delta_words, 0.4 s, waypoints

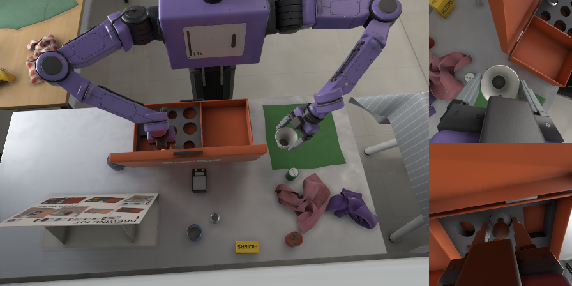R -202 1056 448, 0 100 0, -100 0 -7, 50. L 249 935 431, -44 88 -19, -39 0 92, 79. Base. Camera 1111, -1 92 40, 100 1 0

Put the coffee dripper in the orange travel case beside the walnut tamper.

R left 4 up 68 near 1 tipaway 0 open 15 L left 7 down 1 away 3 cw 1 close 5 B500500500
